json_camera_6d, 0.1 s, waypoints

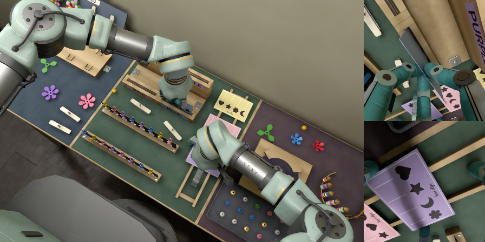R 71 129 900, -3 36 93, -100 3 -5, 127, tips 0 -72 146, 61 35 147, -62 36 146. L -16 -68 890, 0 33 94, 50 -82 28, 1, tips 0 9 147, 7 -5 147, -6 -5 146. Base. Camera 897, 3 -36 -93
{"right": {"position": [0.071, 0.129, 0.900], "rotation": [0.048, 0.932, -0.359, -0.998, 0.032, -0.049], "gripper": 0.127, "thumb": [0.000, -0.072, 0.146], "index": [0.061, 0.035, 0.147], "middle": [-0.062, 0.036, 0.146]}, "left": {"position": [-0.016, -0.068, 0.890], "rotation": [-0.868, -0.468, 0.165, 0.496, -0.820, 0.285], "gripper": 0.001, "thumb": [0.000, 0.009, 0.147], "index": [0.007, -0.005, 0.147], "middle": [-0.006, -0.005, 0.146]}, "base": [0.000, 0.000, 0.000]}

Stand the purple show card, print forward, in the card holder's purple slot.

{"right": {"position": [0.071, 0.129, 0.900], "rotation": [0.048, 0.932, -0.359, -0.998, 0.032, -0.050], "gripper": 0.112, "thumb": [0.000, -0.070, 0.147], "index": [0.057, 0.032, 0.148], "middle": [-0.056, 0.032, 0.148]}, "left": {"position": [-0.016, -0.068, 0.889], "rotation": [-0.868, -0.466, 0.173, 0.497, -0.820, 0.285], "gripper": 0.006, "thumb": [0.000, 0.012, 0.147], "index": [0.010, -0.007, 0.147], "middle": [-0.009, -0.007, 0.146]}, "base": [0.001, 0.000, -0.001]}
